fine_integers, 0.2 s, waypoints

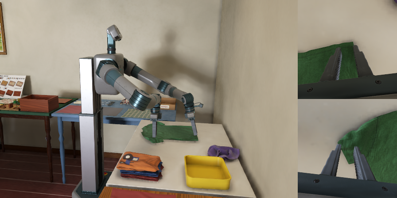R 408 -213 838, 0 0 -100, 5 100 0, 32. L 696 -131 840, 26 0 -96, -6 -100 -1, 30. Base. Camera 541 -1867 1472, -10 97 -22, 99 11 2
40769,-21265,83844,710,31367,60,3178,69647,-13101,83979,-31063,919,-4192,3015,0,0,0

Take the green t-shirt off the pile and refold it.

41171,-21281,83648,718,31416,62,3178,70030,-13105,83627,-31070,908,-4108,3015,0,0,0
